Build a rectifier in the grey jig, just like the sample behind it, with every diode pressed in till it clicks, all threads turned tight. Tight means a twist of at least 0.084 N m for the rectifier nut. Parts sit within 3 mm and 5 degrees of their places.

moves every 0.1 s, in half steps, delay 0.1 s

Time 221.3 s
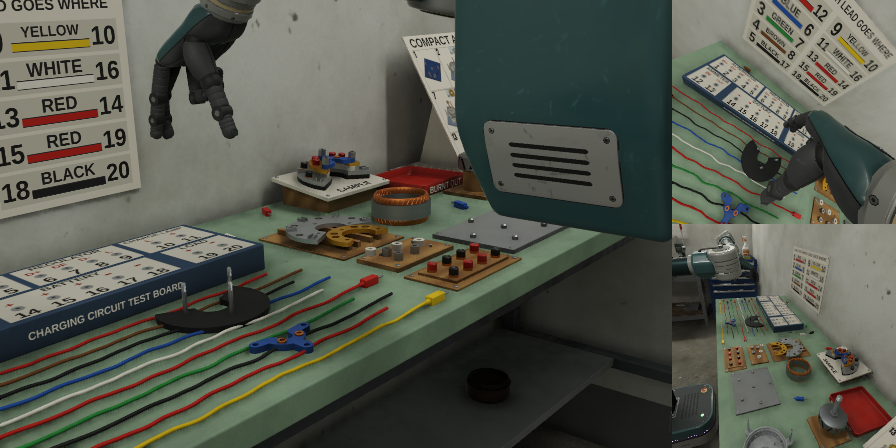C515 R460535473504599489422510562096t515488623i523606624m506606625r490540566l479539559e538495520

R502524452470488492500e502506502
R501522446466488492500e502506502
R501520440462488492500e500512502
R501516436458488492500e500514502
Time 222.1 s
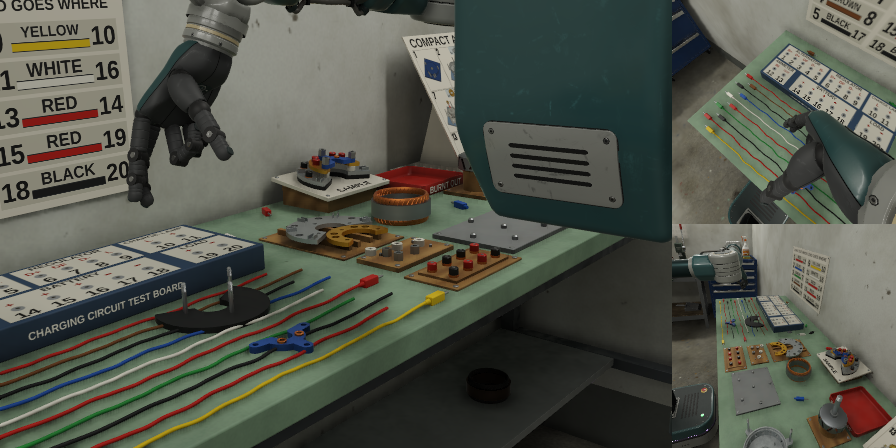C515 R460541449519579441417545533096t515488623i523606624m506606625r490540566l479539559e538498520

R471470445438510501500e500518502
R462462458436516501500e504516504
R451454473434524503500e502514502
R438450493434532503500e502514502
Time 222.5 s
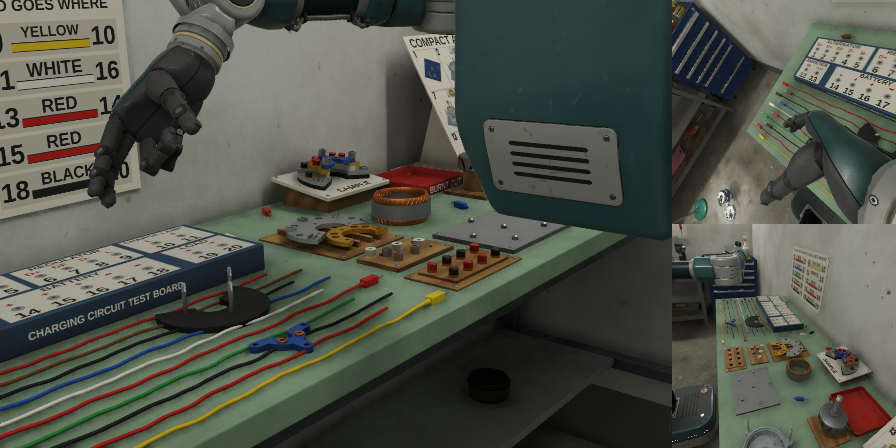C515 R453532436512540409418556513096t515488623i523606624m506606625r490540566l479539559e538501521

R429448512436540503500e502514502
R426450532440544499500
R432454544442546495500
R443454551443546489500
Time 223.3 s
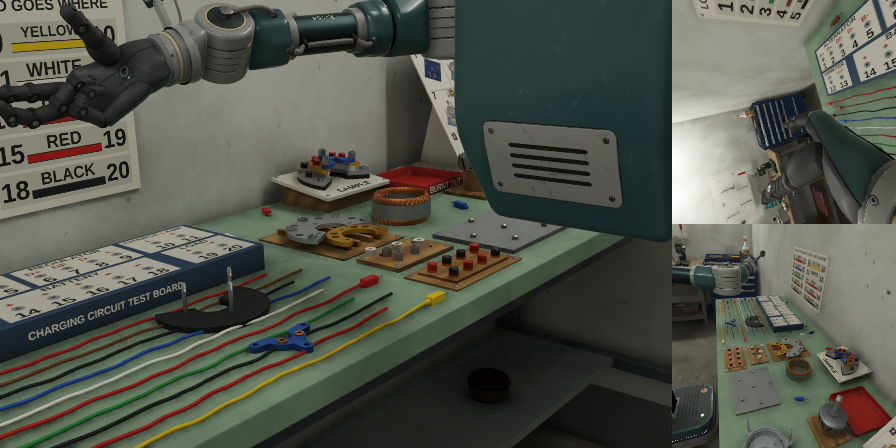C515 R427510451457465417430571506096t515488623i523606624m506606625r490540566l479539559e541508522

R477486553446534471500
R481498555448534467500e508474504
R483514557448534463500
R479538565437542449500
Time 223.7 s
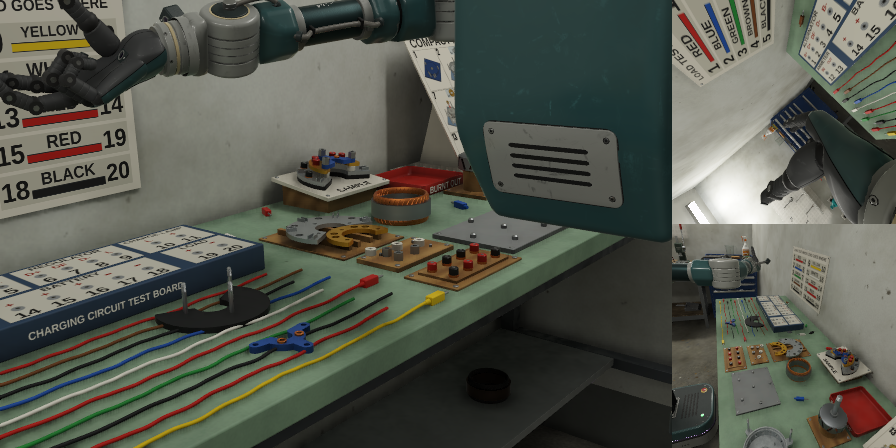C515 R421505464431449448445583491096t515488623i523606624m506606625r490540566l479539559e543502523

R476576571423552434500e496506498
R475614559418554426500
R480644545420558424500
R496656538428564422500e457532476
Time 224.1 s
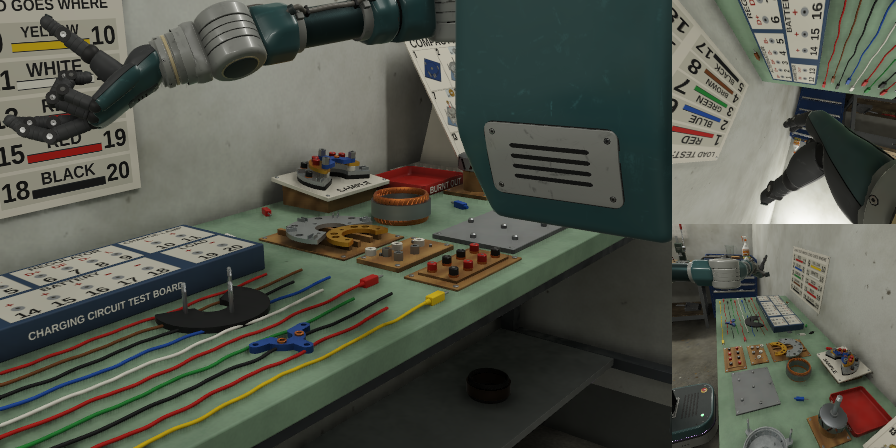C515 R415524481403475502477587457096t515488623i523606624m506606625r490540566l479539559e539503521

R520650533442564421500
R542622536460556424500e469520480
R556586537476544431500e477506485
R566558535487530435500e483496489
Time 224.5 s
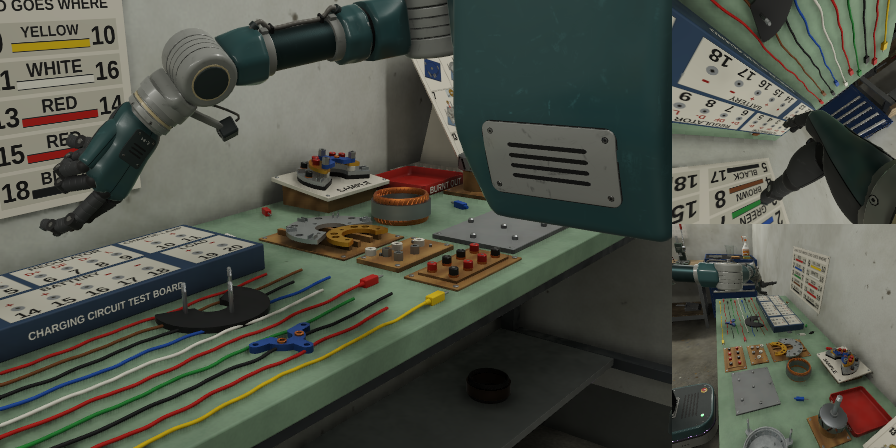C515 R420556491417536542497573431096t515488623i523606624m506606625r490540566l479539559e533508517

R572532528491518438500
R573516518489508440500
R573506508487502445500
R570494498483498449500
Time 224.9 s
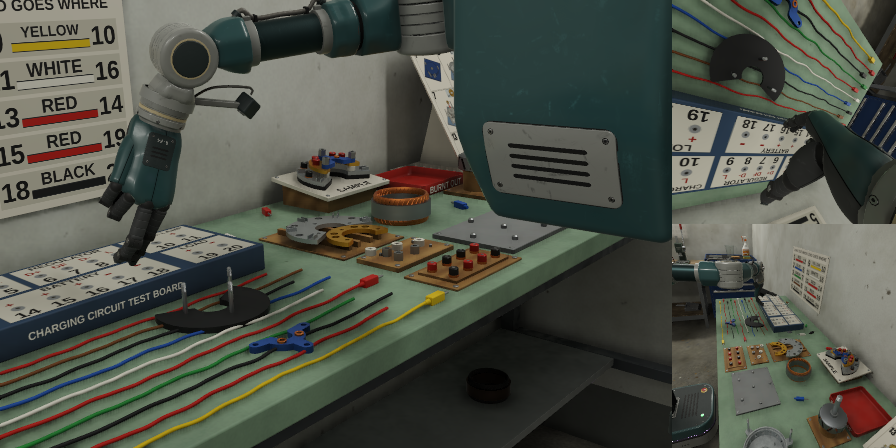C515 R435564496443568546516565425096t515488623i523606624m506606625r490540566l479539559e531506516

R568486493482496453500
R563478487480492457500
R559474485478490461500
R553474483476490467500
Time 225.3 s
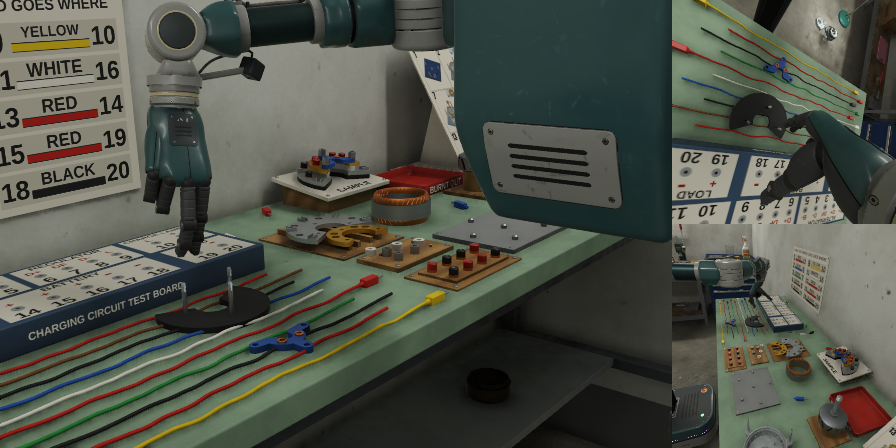C515 R450563495469589534538544419096t515488623i523606624m506606625r490540566l479539559e531505516

R547474484476490471500
R541474484477492475500
R535474484479492479500
R529478486481492481500
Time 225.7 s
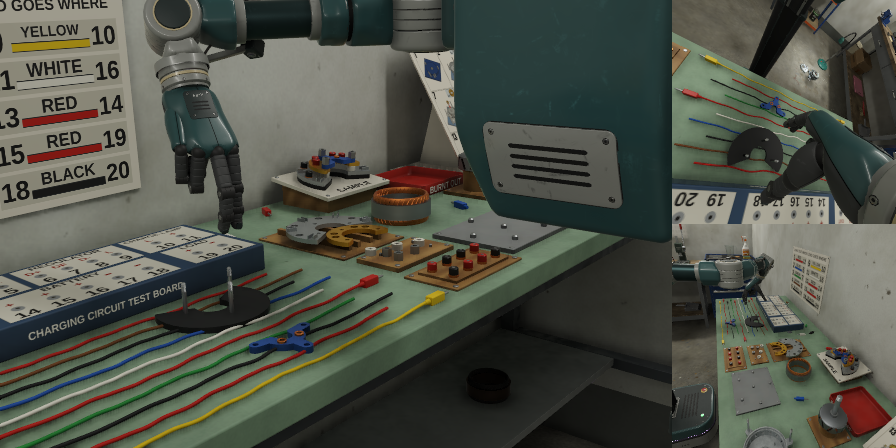C515 R463557490489599513552517416096t515488623i523606624m506606625r490540566l479539559e531506516

R523482489483494485500
R518486491487494489500
R514488493492496492500
R510490493494498494500
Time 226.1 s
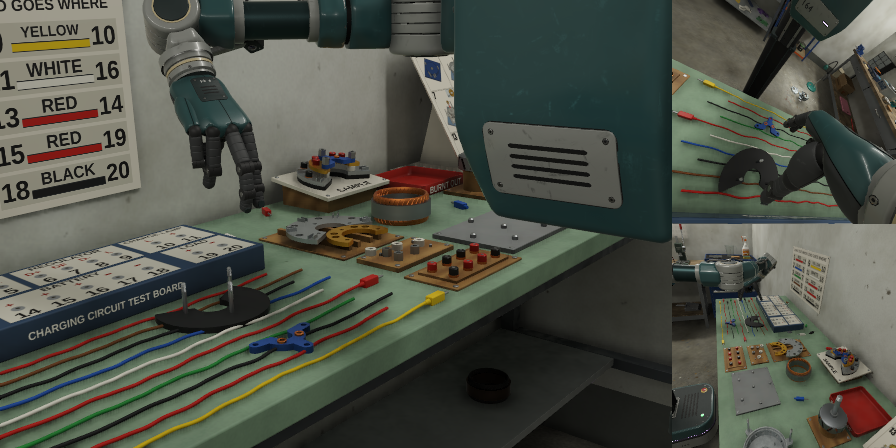C515 R468554488499600501557502418096t515488623i523606624m506606625r490540566l479539559e530507516

hold
hold
hold
hold
hold
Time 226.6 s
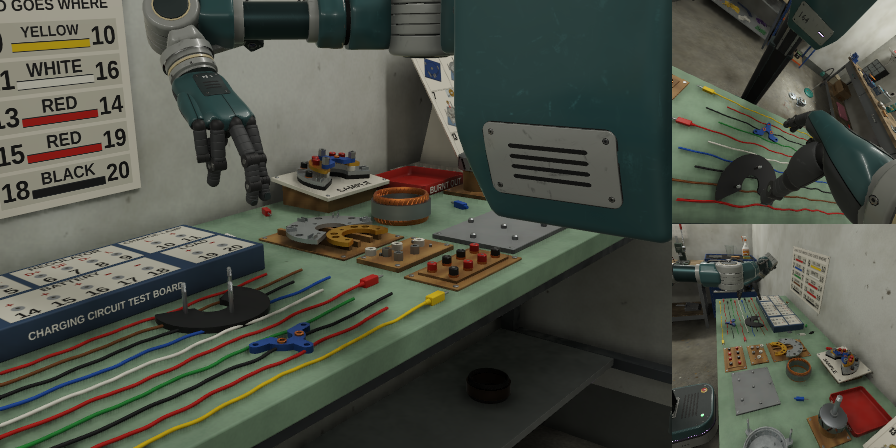C515 R469553488501600499558499418096t515488623i523606624m506606625r490540566l479539559e530507515

R502498496
R502498494
hold
hold
R500516498500486500500t500502501i500495501m500498500
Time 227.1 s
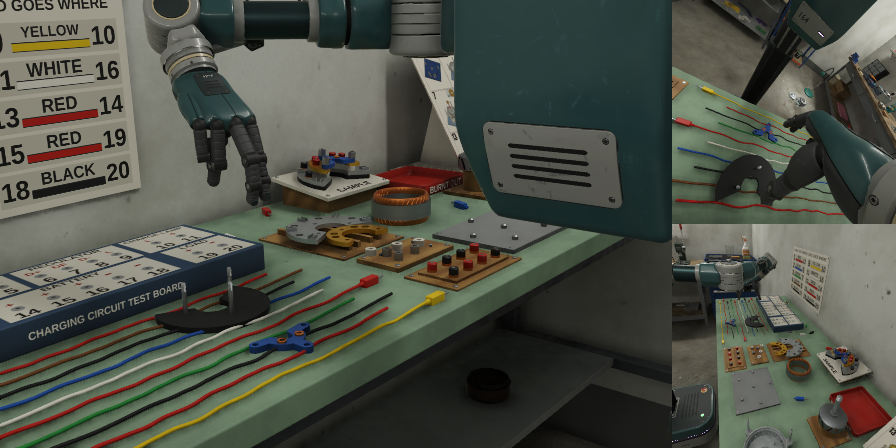C515 R469553487501600499558499418096t515488623i523606624m506606625r490540566l479539559e530507516

R500532498500472500500t500507501i500489501m500492500
R500542496500464500500t500511501i501486501m500488500e473498479
R500544496500460500500t500513501i501488500m500488500e473492477
R502544496500460500500t500512500i500489500m500488500e473492477
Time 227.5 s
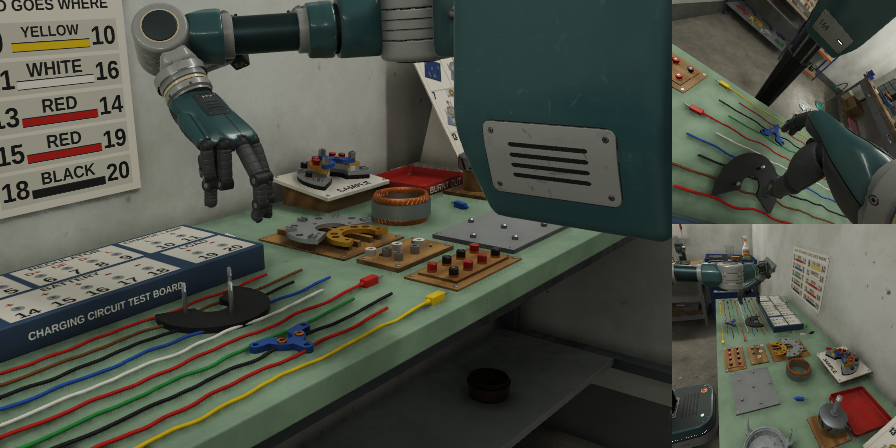C515 R469561487501600499576499435079t515499624i524591626m506595625r490540566l479539559e526507512

R502546496500460500500t500511500i500496500m500489500e477498477
R502544498500460500500t500505500i500496500m500495500
R502544498500460500500i500499500m501500500
R502546498502462500500t500509500i500494500m500497500r500500499l500500499
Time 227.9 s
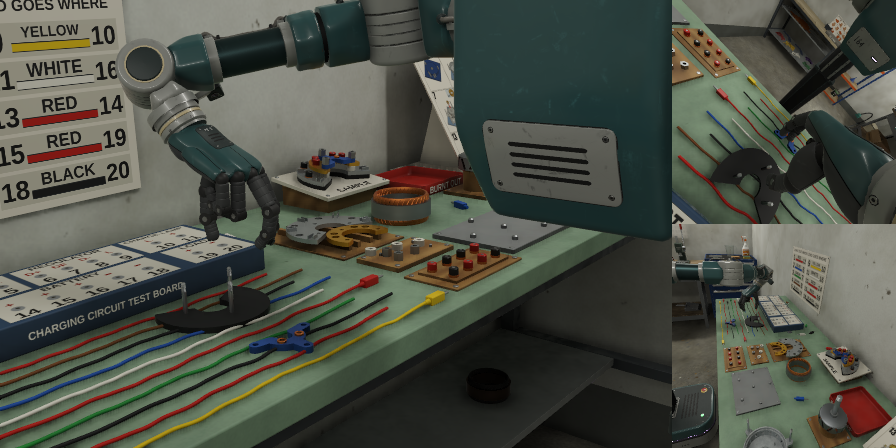C515 R469569487501600499590498457062t515508624i524585626m506586625r490540566l479539559e522508509

R500544496502466502500t500501500i500499500m500498500r499500500l500500501
R500544496500480500500t500507500i500496500m500495500r500500499l500501500
R500538496t500497500i500502500m501500500r500500501l500500501
R500522498m500501500
